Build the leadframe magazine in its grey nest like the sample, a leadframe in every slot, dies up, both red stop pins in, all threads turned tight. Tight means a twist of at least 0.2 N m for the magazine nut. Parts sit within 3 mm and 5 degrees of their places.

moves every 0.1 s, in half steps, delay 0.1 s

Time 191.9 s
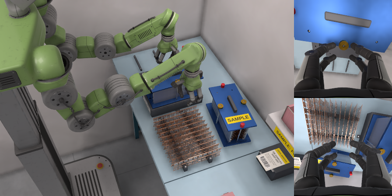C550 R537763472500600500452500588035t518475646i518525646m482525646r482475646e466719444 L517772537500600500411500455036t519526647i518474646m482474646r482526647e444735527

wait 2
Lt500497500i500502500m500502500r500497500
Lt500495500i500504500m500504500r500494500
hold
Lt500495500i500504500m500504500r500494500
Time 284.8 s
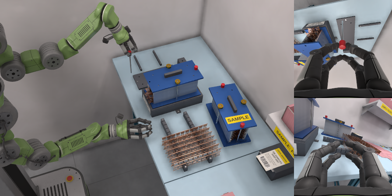C550 R493805461600496504503472404011t519486646i518514646m482514647r482487647e380773411 L475759547542591507484500599012t519512646i518484646m482494646r482504646e385738517

R531524439535506507500 Li497519492
R517514464521504505500 Li497519492
R505506484 Li497519492
Li497519492
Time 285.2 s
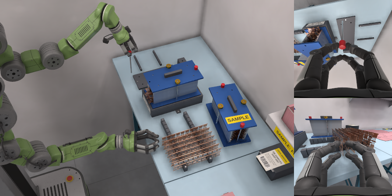C550 R501810448600500499499499400011t519486646i518514646m482514647r482487647e381774410 L475759547542591507484500599012t519512646i518484646m482494646r482504646e385738517

Li497519492
R498498501 Li497519492
Li497519492
Li497519492
R501498502 Li497519492
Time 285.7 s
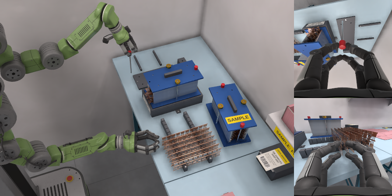C550 R501810447600501498498500400011t519486646i518514646m482514647r482487647e381774410 L475759547542591507484500599012t519512646i518484646m482494646r482504646e385738517

Li497519492
Li497519492
Li497519492
Li497519492
R500498500 Li497519492
R512498501501500497500 Li497519492
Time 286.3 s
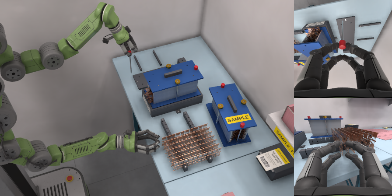C550 R501810448600501498498500400011t519486646i518514646m482514647r482487647e381774411 L475759547542591507484500599012t519512646i518484646m482494646r482504646e385738517

R522498504 Li497519492
R526498507 Li497519492
R522500507 Li497519492
R513498502 Li497519492
